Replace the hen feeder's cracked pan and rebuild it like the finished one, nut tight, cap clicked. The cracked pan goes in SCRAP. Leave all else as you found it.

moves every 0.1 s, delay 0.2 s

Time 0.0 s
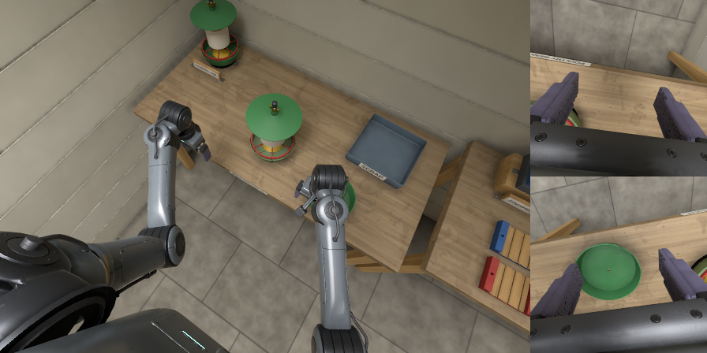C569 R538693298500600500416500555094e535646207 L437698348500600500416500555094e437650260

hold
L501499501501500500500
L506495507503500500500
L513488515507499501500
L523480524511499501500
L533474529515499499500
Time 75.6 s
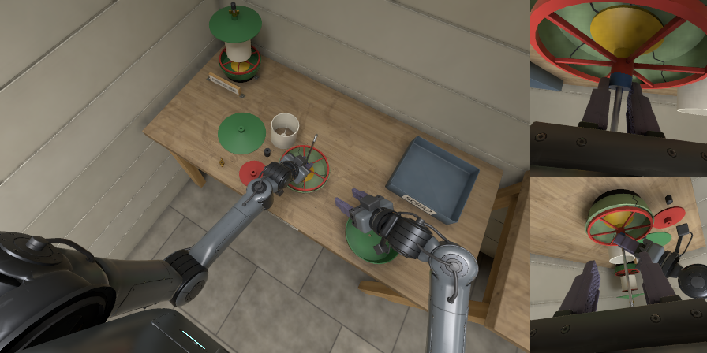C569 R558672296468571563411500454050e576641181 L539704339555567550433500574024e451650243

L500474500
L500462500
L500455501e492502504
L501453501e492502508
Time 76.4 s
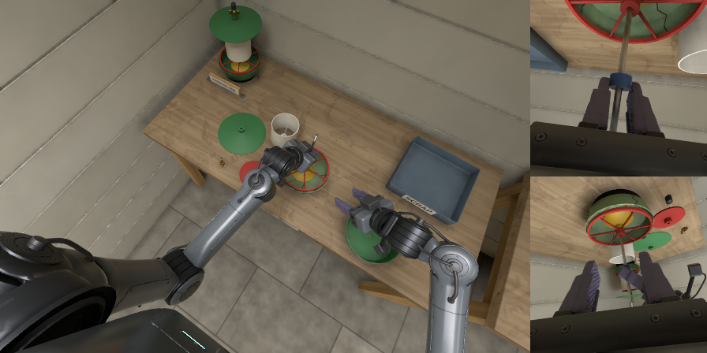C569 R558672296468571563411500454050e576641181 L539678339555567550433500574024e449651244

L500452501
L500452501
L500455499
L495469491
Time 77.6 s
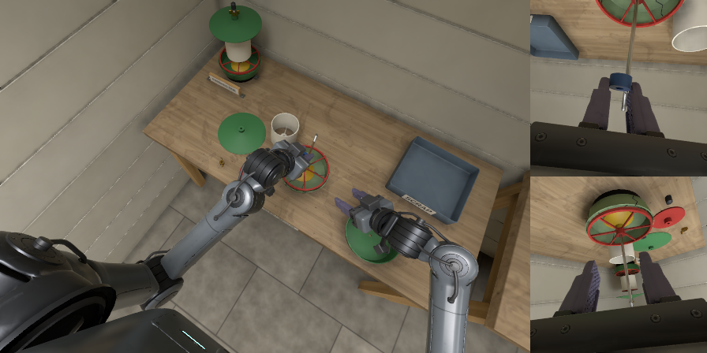C569 R558672296468571563411500454050e576641181 L529659323556567549434500575023e435653238

L490551486
L491551485
L491551486500501500500
L491551486
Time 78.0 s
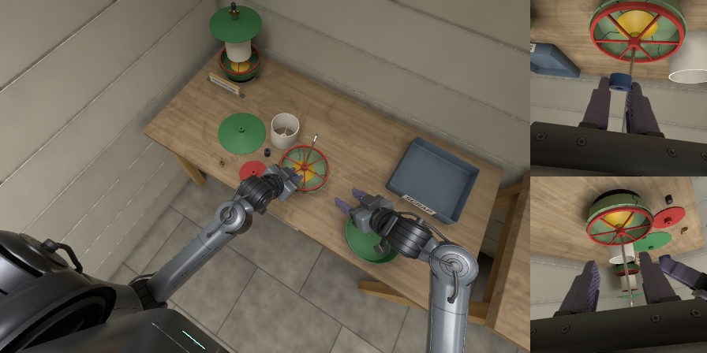C569 R558672296468571563411500454050e576641181 L524681316556567548435500576023e428651227

L491550486500501500500
L492548488
L494545491
L497538495
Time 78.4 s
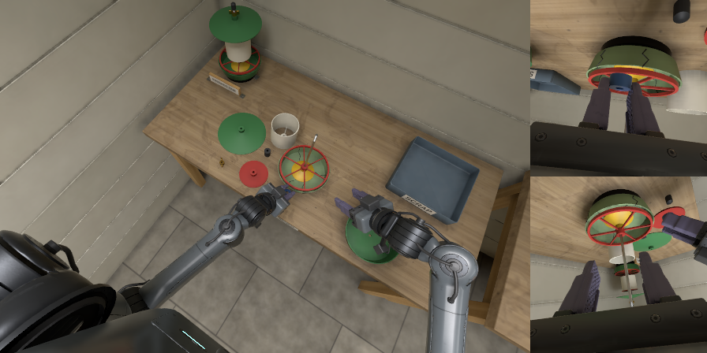C569 R558672296468571563411500454050e576641181 L520704310557567548436500577023e423650223

L499530498
L499520499
L500512500
L500506500
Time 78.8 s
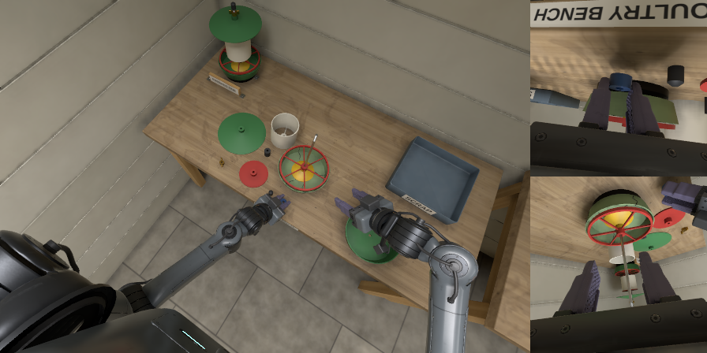C569 R558672296468571563411500454050e576641181 L519721307557567548436500577023e424651225

hold
hold
L500500500500501500523
hold
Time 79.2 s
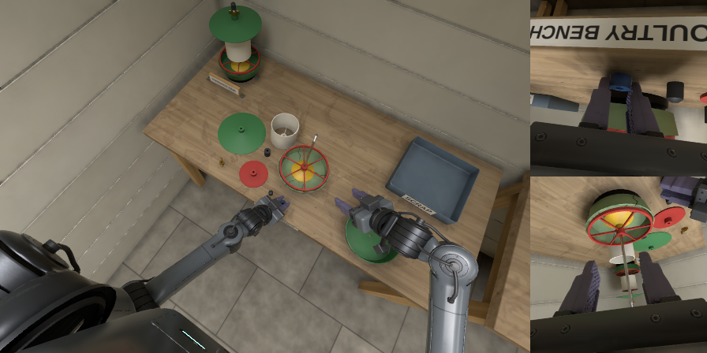C569 R558672296468571563411500454050e576641181 L518724307557567548436500577023e425651226

hold
hold
hold
hold
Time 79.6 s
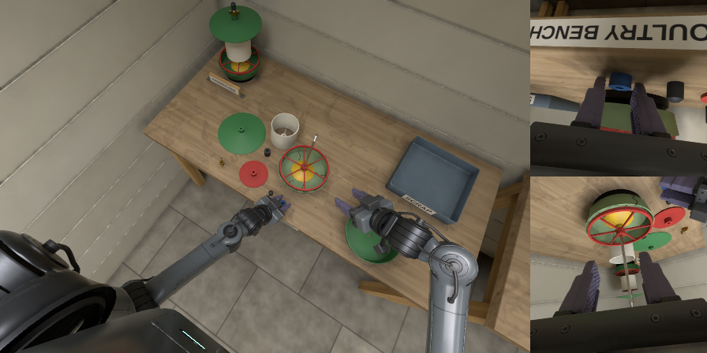C569 R558672296468571563411500454050e576641181 L519724307558567547437500577040e425651226

L498499499
L493493494
L487485490
L488476494500499500500e489495484
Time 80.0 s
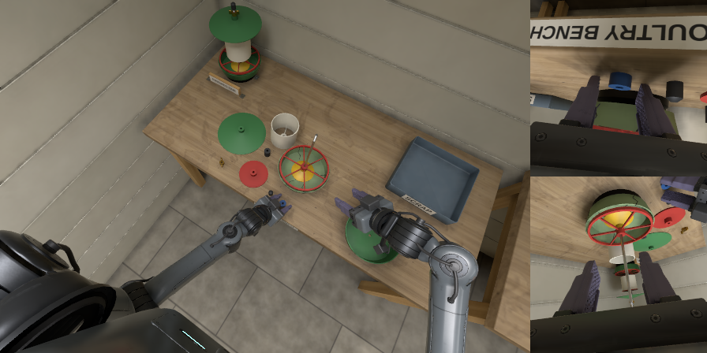C569 R558672296468571563411500454050e576641181 L518724307557567547437500577046e424651226

L495470503
L508469518500499499500
L518471530501499499500
L523473536501498499500
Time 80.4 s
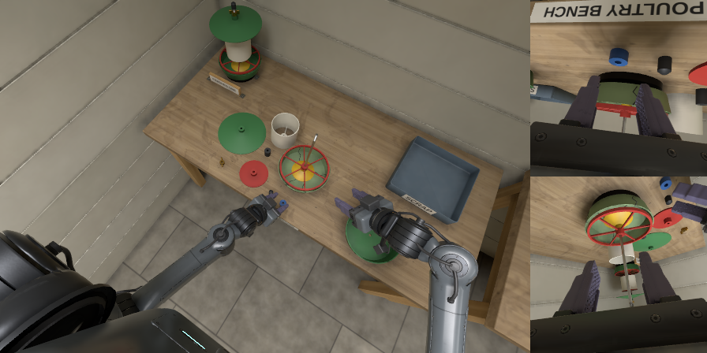C569 R558672296468571563411500454050e576641181 L514713306557567548436500577046e420649221

L524476536501498499500
L524482535
L522488534501499499500
L518493528
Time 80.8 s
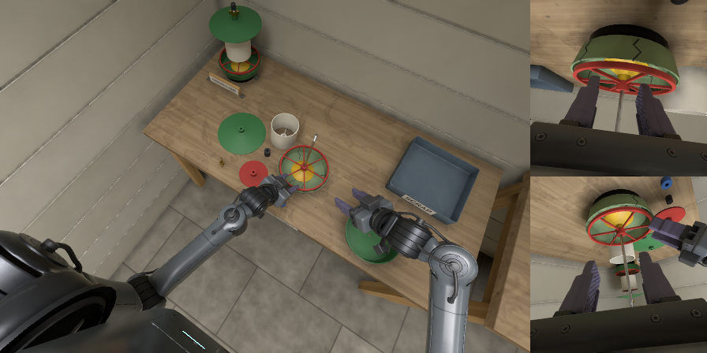C569 R558672296468571563411500454050e576641181 L524702321557565550434500575046e428652229

L513497520
L507499510500499500500
L502500503
hold
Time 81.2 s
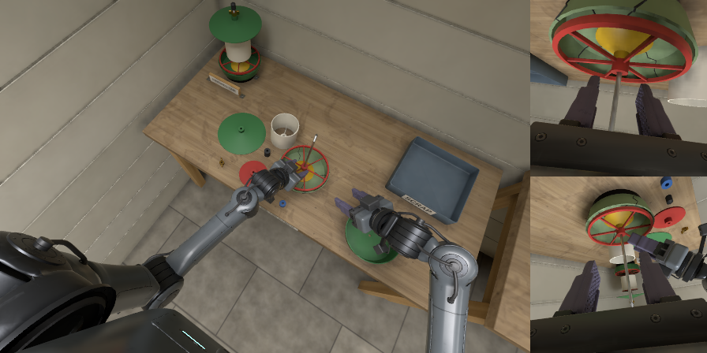C569 R558672296468571563411500454050e576641181 L532699332557565551433500575046e436653240

hold
hold
hold
L505507505
L511513510
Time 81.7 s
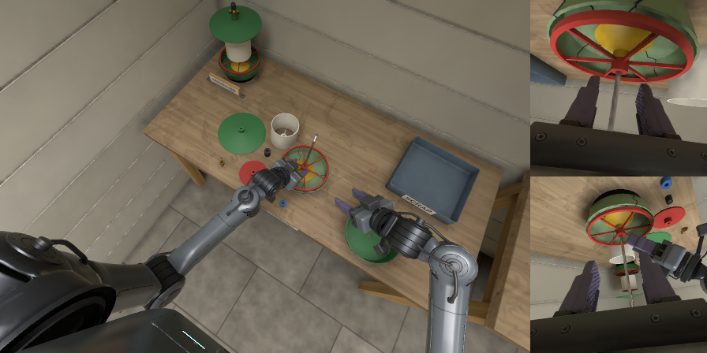C569 R558672296468571563411500454050e576641181 L532699332557564551433500574046e437652240

L513512512
L511511510
L509510507
L508508506
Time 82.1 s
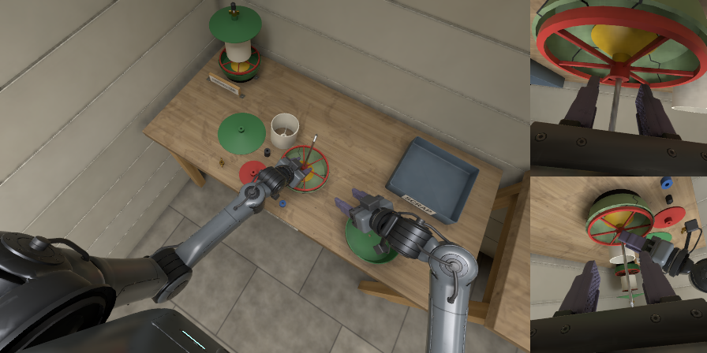C569 R558672296468571563411500454050e576641181 L536704336557564551433500574046e441652244

L505505504
hold
hold
hold
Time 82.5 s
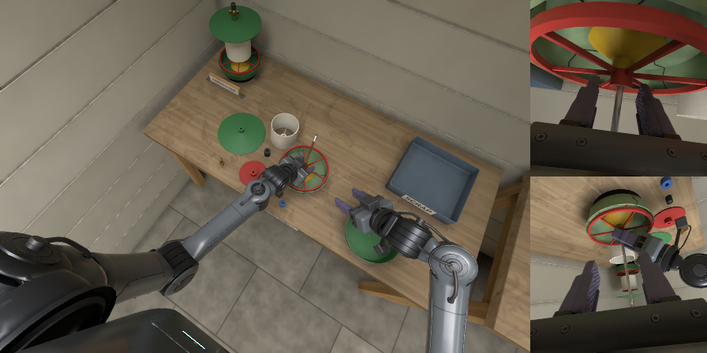C569 R558672296468571563411500454050e576641181 L539707339557564551433500574046e445651248

hold
hold
L499500500500500500460
L499500500500500500460
L500500500500500500460
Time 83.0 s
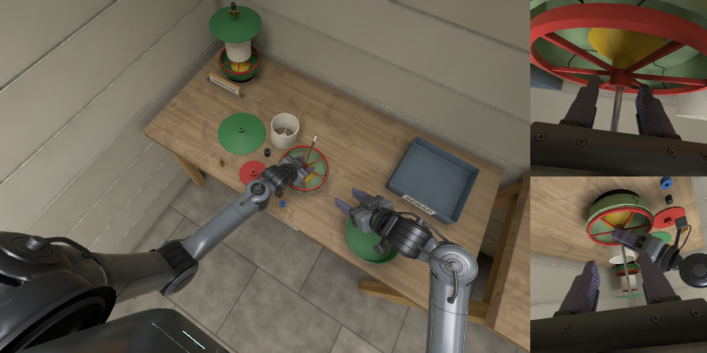C569 R558672296468571563411500454050e576641181 L539707339557564551433500574046e445651248

hold
L501500500500500500462
L500500500
hold
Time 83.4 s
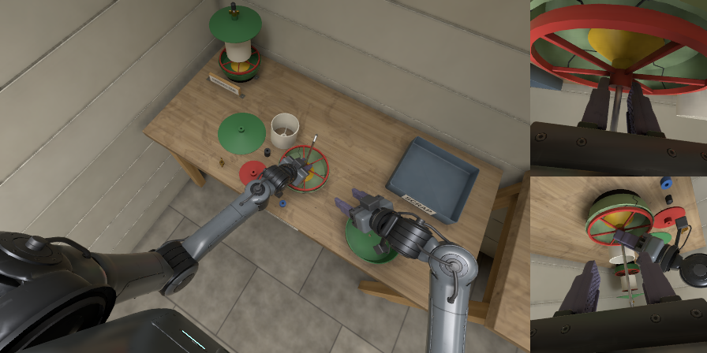C569 R558672296468571563411500454050e576641181 L539707339557564551433500574024e445651248

hold
L500492500
L500479500
L500465500
L500455501
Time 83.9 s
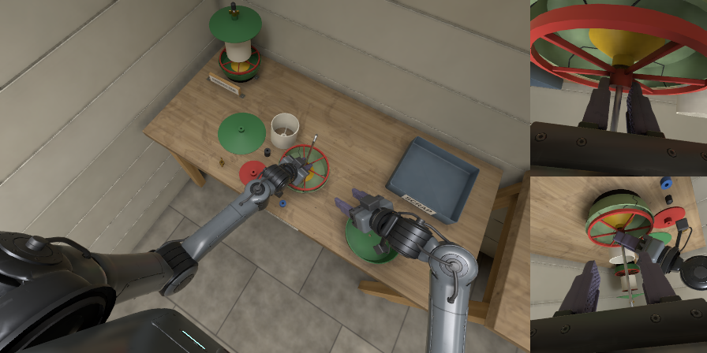C569 R558672296468571563411500454050e576641181 L539704339557564551433500574024e444651248

L501450501
L501449501
L500450500
L500450500
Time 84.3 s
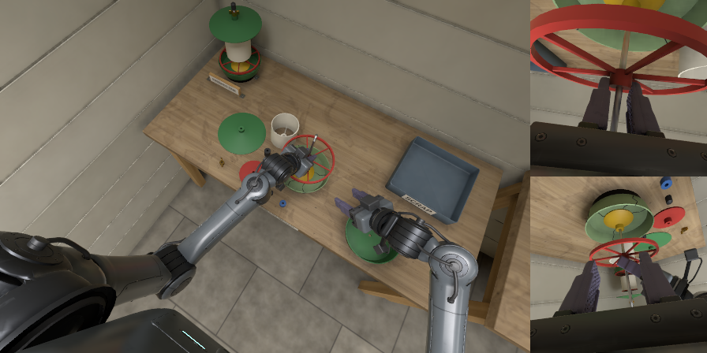C569 R558672296468571563411500454050e576641181 L539685339557565551433500574024e443652246

L501449501
L501449501
L500450500
L500450500
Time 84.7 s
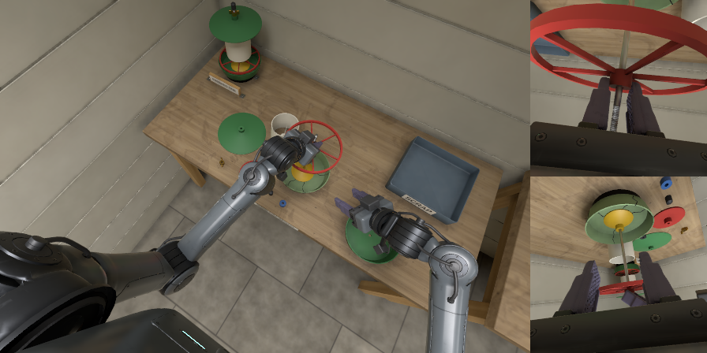C569 R558672296468571563411500454050e576641181 L539662339557565551433500574024e445651249

L498452506
L493457515500498500500
L484471526499495500500
L473491537498492501500
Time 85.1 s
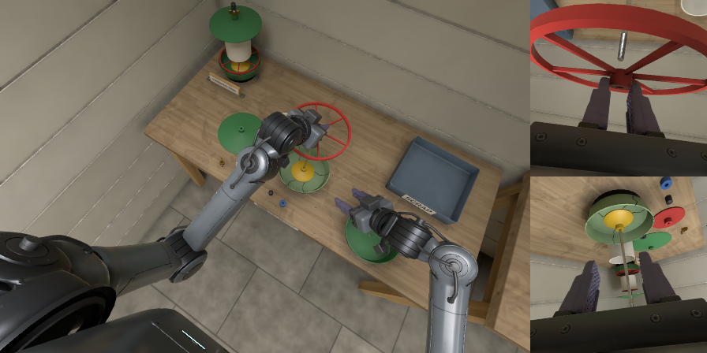C569 R558672296468571563411500454050e576641181 L538641340556565552433500574024e450649255

L465508540498490501500
L459517536499489501500
L456524528499489501500
L454530521499490501500
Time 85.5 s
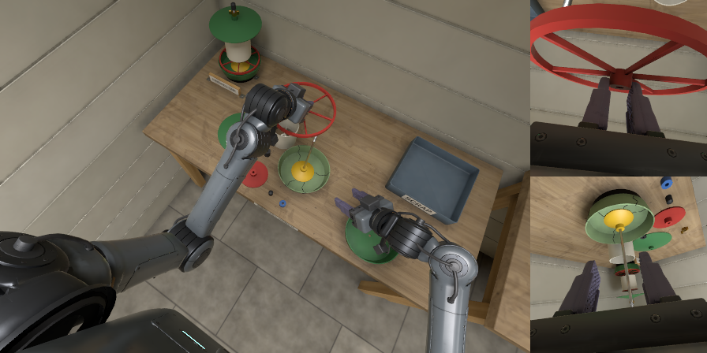C569 R558672296468571563411500454050e576641181 L526638356549566556424501565024e454647261

L454532517500490501500
L454533515500490501500
L454532515500490501500e488505486
L454532514500490501500e492504487
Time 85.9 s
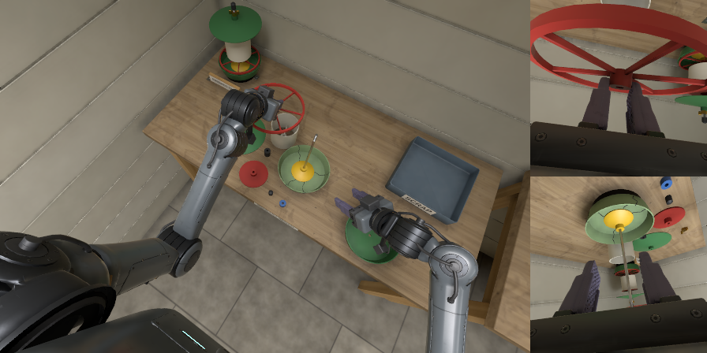C569 R558672296468571563411500454050e576641181 L506651365539568563415500552024e447649258

L455532514500490500500e490503490
L454532515500491500500
L454532515500491501500
L455532514500490501500
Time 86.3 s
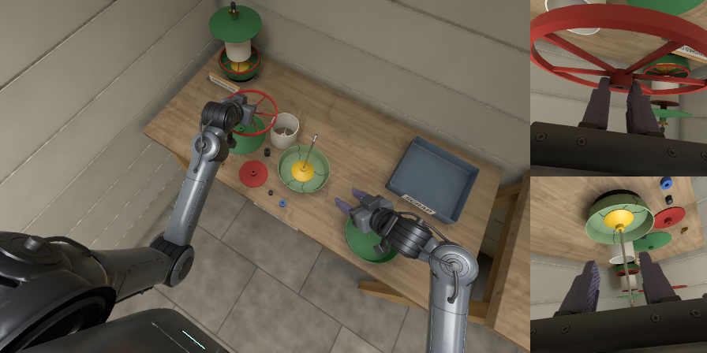C569 R558672296468571563411500454050e576641181 L485666372529568567408500539024e442651252

L455532514500490500500
L454532514501490500500
L454532515501490500500
L454532514501490500500
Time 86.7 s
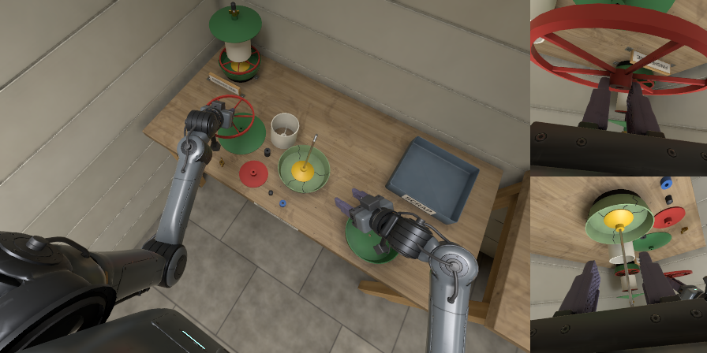C569 R558672296468571563411500454050e576641181 L465680379519568571403500526024e438652251

L455531515501491500500
L455531514501491500500
L455531514502490500500
L454531514502490500500
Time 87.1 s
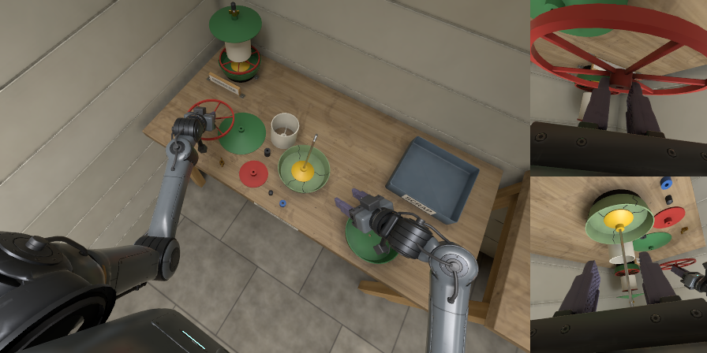C569 R558672296468571563411500454050e576641181 L445694385508567574401500511024e434652254

L457532513501491500500
L461533512501492500500
L471534509501494500500
L485533504501497500500
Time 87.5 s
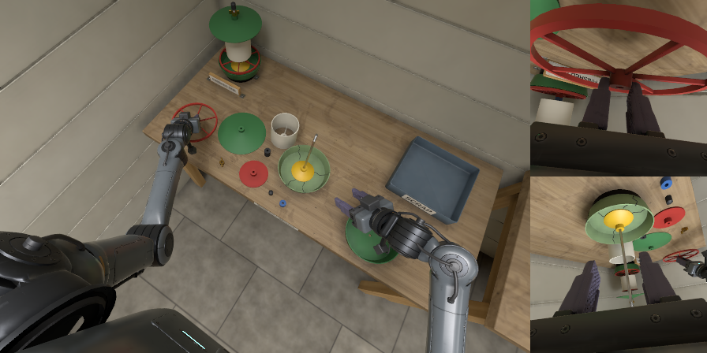C569 R558672296468571563411500454050e576641181 L426708392498565576400500497024e430650261

L496527501
L500518499
L500509500
L500504500
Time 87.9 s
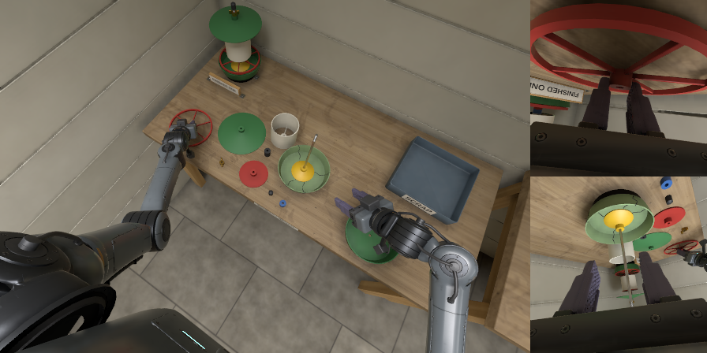C569 R558672296468571563411500454050e576641181 L420721394495564577400500493024e428648269

hold
hold
hold
hold
L500500500500500500522
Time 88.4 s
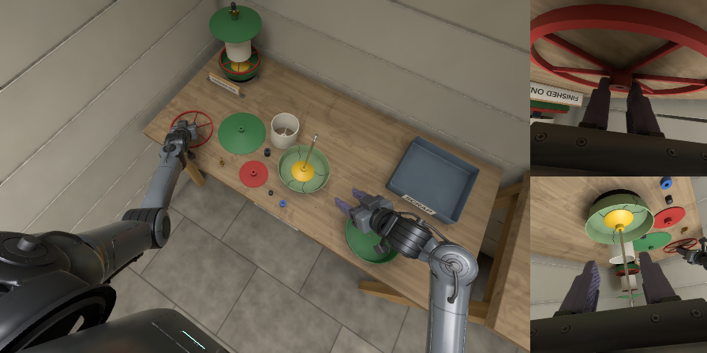C569 R558672296468571563411500454050e576641181 L420723394495564576400500493024e428647270

hold
hold
hold
hold
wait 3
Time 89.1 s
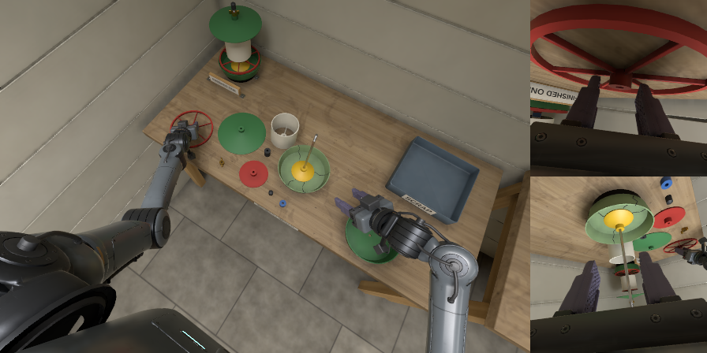C569 R558672296468571563411500454050e576641181 L420723394495564576400500493046e428647270

L500496494
L501488484
L508483475499501500500
L518482471499503500500
L532485473499507500500
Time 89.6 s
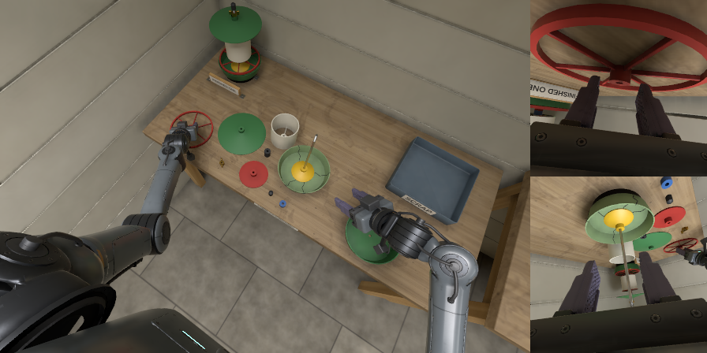C569 R558672296468571563411500454050e576641181 L420720390495564576400500493046e428649265

L544490475499510500500e511504471
L550494477498512500500e512503476
L552495478498512500500
L551494478499512501500
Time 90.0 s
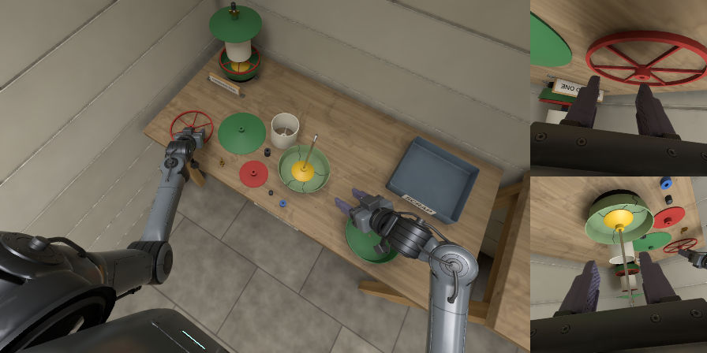C569 R558672296468571563411500454050e576641181 L433714378502566575400500503046e431652250

L551494478499512500500
L551495478499512500500
L551494478499512500500
L551494477499512499500
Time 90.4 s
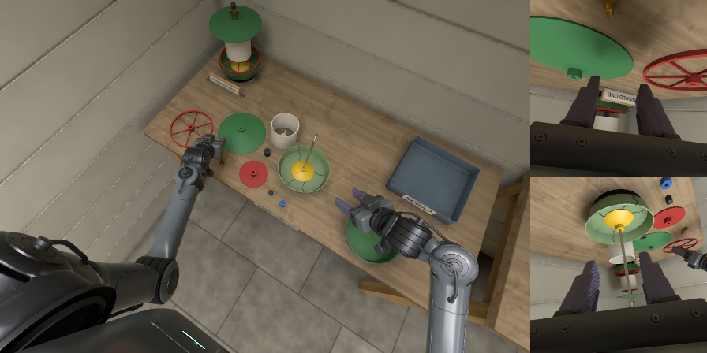C569 R558672296468571563411500454050e576641181 L456711368515568572402500521046e435653241

L551494477500513499500
L551494477500513500500
L551494477500512500500
L551494477501512499500e512497492
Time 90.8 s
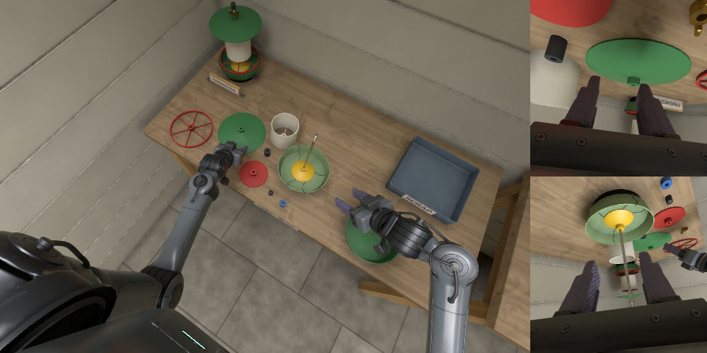C569 R558672296468571563411500454050e576641181 L478709358528568567408500539046e438652235

L551494477501512499500e504499496
L551494477501512499500e497501502
L550495477501512499500e500500502
L550496477501512499500e508499501
